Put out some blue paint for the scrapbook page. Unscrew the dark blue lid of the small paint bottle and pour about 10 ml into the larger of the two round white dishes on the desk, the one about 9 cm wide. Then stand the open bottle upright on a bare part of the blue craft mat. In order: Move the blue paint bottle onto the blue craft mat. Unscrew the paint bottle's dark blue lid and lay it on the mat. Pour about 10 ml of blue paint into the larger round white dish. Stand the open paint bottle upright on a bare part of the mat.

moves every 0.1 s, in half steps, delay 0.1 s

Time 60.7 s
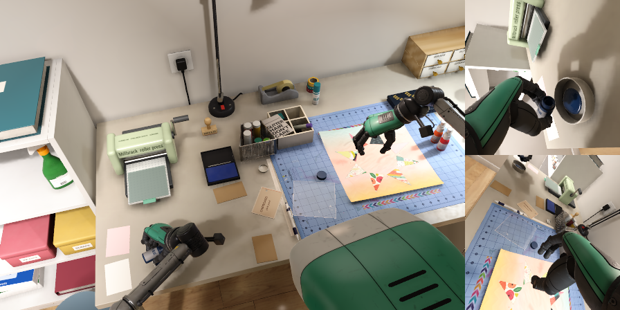C549 R588723436500600500401500512043t514518624i524576625m506575625r490540566l479539559e646685361 L431747373446581477539500408023t515472624i524434626m506434625r490457556l478458550e419696290

hold
L500500500500500502500
L500500500498500504500
hold
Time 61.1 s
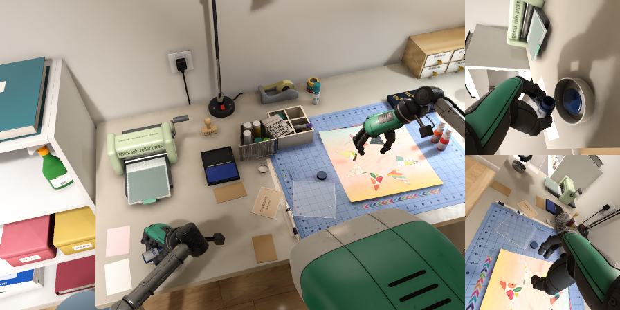C549 R588723436500600500401500512043t514518624i524576625m506575625r490540566l479539559e646685361 L431747373446581477539501408023t515472624i524434626m506434625r490457556l478458550e419696290

hold
hold
L502498498500500502500
L502500500
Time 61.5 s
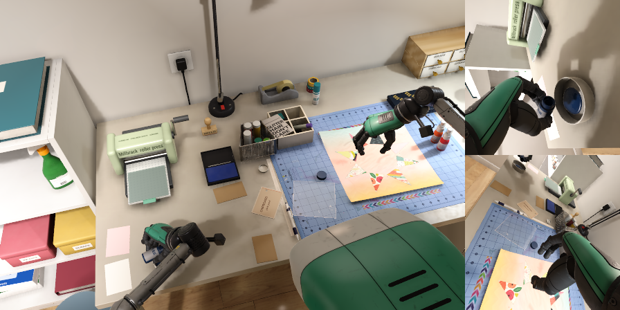C549 R588723436500600500401500512043t514518624i524576625m506575625r490540566l479539559e646685361 L431747373445580477539500408023t515472624i524434626m506434625r490457556l478458550e419696291

L502500500498500502500
L500500500
hold
hold
